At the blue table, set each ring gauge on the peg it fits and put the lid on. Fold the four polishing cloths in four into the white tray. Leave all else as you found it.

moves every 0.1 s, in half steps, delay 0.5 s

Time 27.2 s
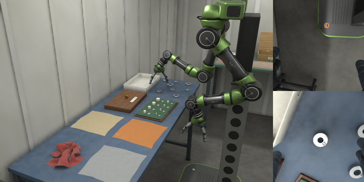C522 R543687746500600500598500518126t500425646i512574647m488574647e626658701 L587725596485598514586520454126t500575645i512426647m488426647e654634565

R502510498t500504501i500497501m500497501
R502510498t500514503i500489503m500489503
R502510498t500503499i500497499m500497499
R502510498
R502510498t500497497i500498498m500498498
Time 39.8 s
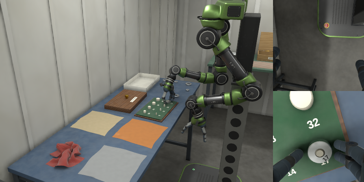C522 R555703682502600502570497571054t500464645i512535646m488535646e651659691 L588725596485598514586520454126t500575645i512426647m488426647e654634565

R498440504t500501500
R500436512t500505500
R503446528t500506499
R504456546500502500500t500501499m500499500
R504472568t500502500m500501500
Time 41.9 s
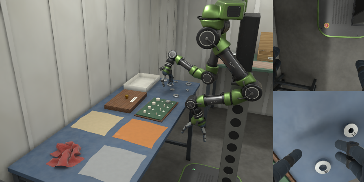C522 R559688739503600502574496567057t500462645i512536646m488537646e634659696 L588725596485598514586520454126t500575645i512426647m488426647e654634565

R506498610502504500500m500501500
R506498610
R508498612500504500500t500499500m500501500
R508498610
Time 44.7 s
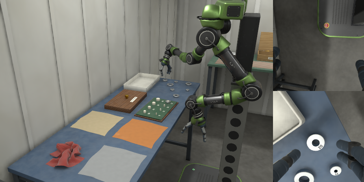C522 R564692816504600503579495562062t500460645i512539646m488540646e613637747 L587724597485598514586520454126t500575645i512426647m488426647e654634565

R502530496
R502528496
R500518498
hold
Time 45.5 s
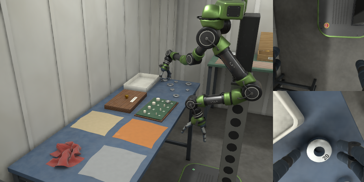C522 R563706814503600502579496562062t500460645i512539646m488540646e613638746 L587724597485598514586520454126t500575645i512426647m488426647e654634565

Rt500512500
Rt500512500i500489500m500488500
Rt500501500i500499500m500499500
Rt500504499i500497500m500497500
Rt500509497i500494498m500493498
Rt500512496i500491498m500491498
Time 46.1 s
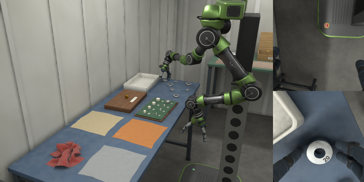C522 R563706814503600502579496562055t500464645i512535646m488536646e613637746 L587724597485598514586520454126t500575645i512426647m488426647e654634565

Rt500511497m500491498
Rt500512497i500490498m500490498
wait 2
R502474498
R502450496
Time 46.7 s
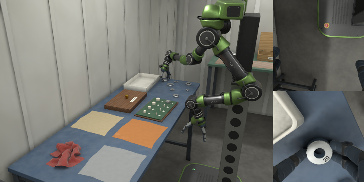C522 R563706814503600502579496562038t500473645i512527646m488528646e613637746 L587724597485598514586520454126t500575645i512426647m488426647e654634565

R500430496
R500428490 L502500498
R495434480
R491444464
R484456445500498500500
R480468429500496500500
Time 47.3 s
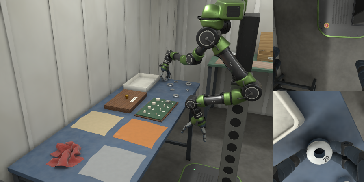C522 R563703814503600503579496562037t500473644i512527646m488528646e613638746 L587724597485598513586520454126t500575645i512426647m488426647e654634565

R475478413500496500500
R472486399498496500500
R470490391498496500500
R468492387498494500500
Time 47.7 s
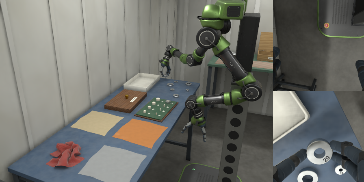C522 R562692811503600503579496562037t500473644i512527646m488528646e613640744 L588724597485598513586520454126t500575645i512426647m488426647e654634565

R468492387
R468494387500496500500
R468494389500496500500
R468494389500494500500
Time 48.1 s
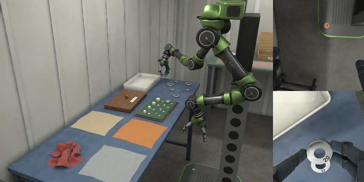C522 R558688798503600503577496563037t500473644i512527646m488528646e614646734 L588724597485598513586520454126t500575645i512426647m488426647e654634565

R468492389
R468492389498496500500
R468492389498496500500
R468494389498496500500
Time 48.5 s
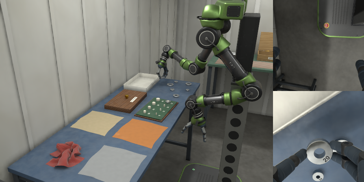C522 R552687779503600503575496566037t500473644i512527646m488528646e615651723 L588725597485598513586520454126t500575645i512426647m488426647e654634565

R468494387498496500500
R468494389500496502500
R468494389500494502500
R468492389
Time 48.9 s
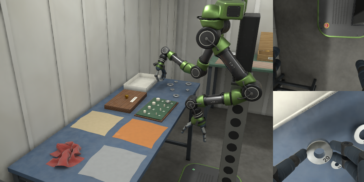C522 R546686760503600503574496568037t500473644i512527646m488528646e617655713 L587725596485598514586520454126t500575645i512426647m488426647e654634565

R468492389498496500500
R468494389498496500500
R468494391498496500500
R468494391498496500500
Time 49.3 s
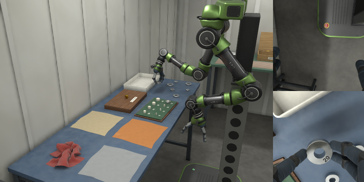C522 R540685741503600503572496569037t500473644i512527646m488528646e619656706 L587725596485598514586520454126t500575645i512426647m488426647e654634565

R468492389498496500500
R468492389498494502500
R468492389
R468494389500496502500
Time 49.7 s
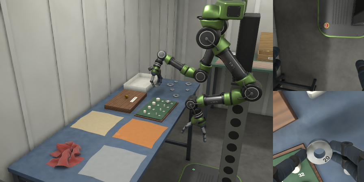C522 R534684722503600503570496571037t500473644i512527646m488528646e619657700 L588725596485598514586520454126t500575645i512426647m488426647e654634565

R468494391500496500500
R468494391500494500500
R470492391
R468492389498496502500
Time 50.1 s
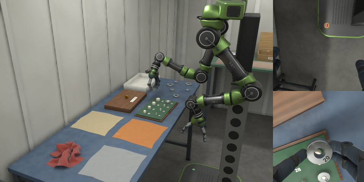C522 R528684703503600503568496573037t500473644i512527646m488528646e617657697 L587725596485598514586520454126t500575645i512426647m488426647e654634565

R470492389498496500500
R468492391498496500500
R468492391498496500500
R468494391498496502500t500511498m500489498
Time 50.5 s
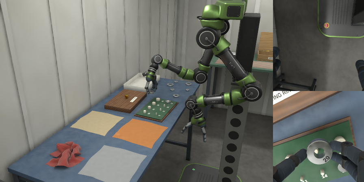C522 R522683684503600503566496575037t500473644i512527646m488528646e613656692 L587725596485598514586520454126t500575645i512426647m488426647e654634565

R470492391498494502500
R472492397
R481494427
R491496462
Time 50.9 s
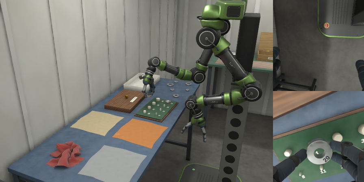C522 R516682665503600503564496577037t500473644i512527646m488528646e607654687 L587725596485598514586520454126t500575645i512426647m488426647e654634565

hold
hold
hold
hold
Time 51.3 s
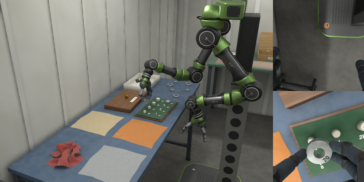C522 R510681646502600503562496579037t500473645i512526646m488527647e599650680 L587725596485598514586520454126t500575645i512426647m488426647e654634565

hold
R504498504
hold
hold
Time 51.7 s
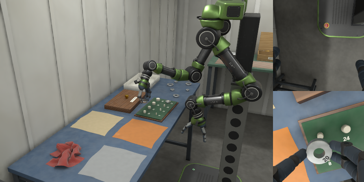C522 R509681641502600503562497579037t500473645i512526646m488527647e597649678 L587725596485598514586520454126t500575645i512426647m488426647e654634565

hold
hold
R502514502
R502532504
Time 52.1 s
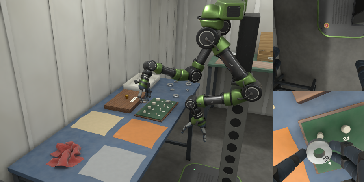C522 R509681641502600502562497579037t500473645i512526646m488527647e597649678 L587725596485598514586520454126t500575645i512426647m488426647e654634565

R504544506502500500500
R504546504
R504546504
R504546504
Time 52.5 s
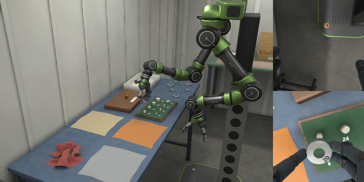C522 R509681641502600502562497579037t500473645i512526646m488527647e598649679 L587725596485598514586520454126t500575645i512426647m488426647e654634565

R504546504
R504542504
R504530504
hold
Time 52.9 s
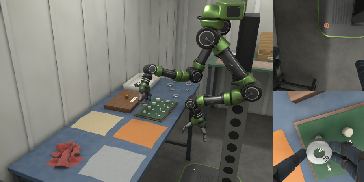C522 R509689642502600503562496579037t500473645i512526646m488527647e599650679 L587725596485598514586520454126t500575645i512426647m488426647e654634565

hold
R502498500
hold
hold
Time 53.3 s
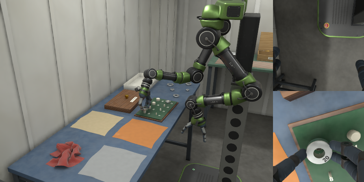C522 R510697643502600503562496579037t500473645i512526646m488527647e601650680 L587725596485598514586520454126t500575645i512426647m488426647e654634565

hold
R502500500
R502504500
R502510500
R502512500
R502512500
R502512500
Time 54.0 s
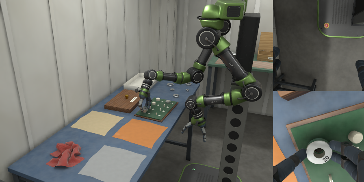C522 R510698643502600503562496579037t500473645i512526646m488527647e601651680 L587725596485598514586520454126t500575645i512426647m488426647e654634565

R502512500
R502512502
hold
hold
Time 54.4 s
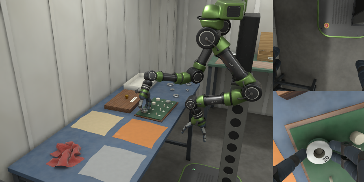C522 R510700643502600503562496579037t500473645i512526646m488527647e601651680 L587725596485598514586520454126t500575645i512426647m488426647e654634565

hold
R502500500t500509498i500493498m500492498
Rt500503499i500498499m500497499
Rt500499500i500501500m500501500
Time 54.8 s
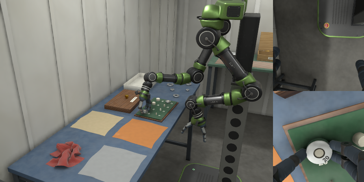C522 R510702643502600503562496579037t500473645i512526646m488527647e601651680 L587725596485598514586520454126t500575645i512426647m488426647e654634565

Rt500498500i500502500m500502500
Rt500497500i500503500m500503500
Rt500496500i500504500m500504500
Rt500490500i500509500m500508500
Rt500489500
Rt500490500
Rt500493500
Rt500498500
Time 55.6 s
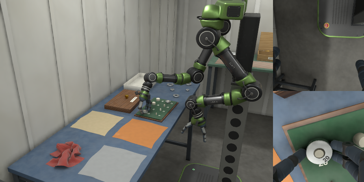C522 R510702642502600503562496579043t500470645i512529646m488530647e602651680 L587725596485598514586520454126t500575645i512426647m488426647e654634565

Rt500502500
Rt500504500
hold
hold
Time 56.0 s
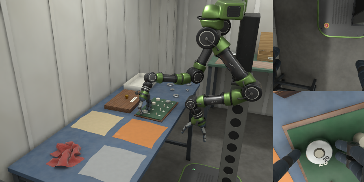C522 R510703642502600503562496579061t500459645i512537646m488537647e602651680 L587725596485598514586520454126t500575645i512426647m488426647e654634565

hold
R502476502
R502454502
R504436504
R508436508
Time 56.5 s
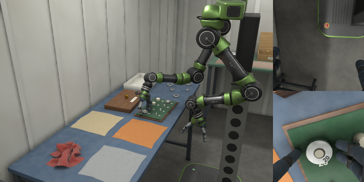C522 R510703642502600503562496579060t500461645i512538646m488537647e602651680 L587725596485598514586520454126t500575645i512426647m488426647e654634565

R519446519
R529458533500504498500
R544472553500510498500
R554482566500514500500t500499500i500501500m500501500
R565492576500514500500
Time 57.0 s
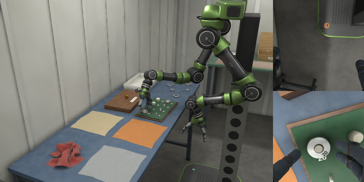C522 R510697643502600503562496579059t500461645i512538646m488537647e601651680 L587725596485598514586520454126t500575645i512426647m488426647e654634565

R569496582500514500500
R571498584500514498500m500501500
R571500586500516498500t500499500i500501500m500501500
R571500584500516500500
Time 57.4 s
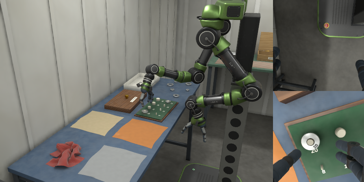C522 R514689647502600503563496577059t500461645i512538646m488537647e604652682 L587725596485598514586520454126t500575645i512426647m488426647e654634565

R573500584502516500500i500502500m500501500
R573500584502514500500m500501500
R573500586502514498500t500499500m500502500
R571500586500514498500
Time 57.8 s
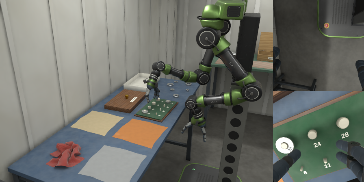C522 R525687661502600502570497572061t500460645i512538646m488538646e617657687 L588725596485598514586520454126t500575645i512426647m488426647e654634565

R571500584500516498500t500499500
R571500584502516500500
R571500584502516500500t500499500i500501500m500501500
R571500584502514500500
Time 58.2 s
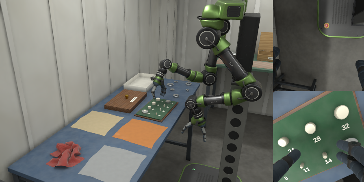C522 R538687675502600502576497565062t500460645i512539646m488539646e631659691 L588725596485598514586520454126t500575645i512426647m488426647e654634565

R571500584500514498500t500499500m500501500
R571500584500514498500
R571500584502516498500t500499500i500501500m500501500
R571502584502516500500
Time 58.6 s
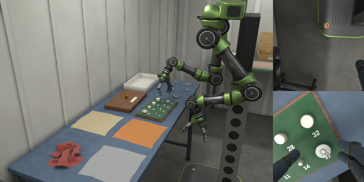C522 R550687690503600501582497557064t500459645i512540646m488540646e644660691 L588725596485598514586520454126t500575645i512426647m488426647e654634565

R567504580502516500500
R552514562
R533526539502506498500
R515524520
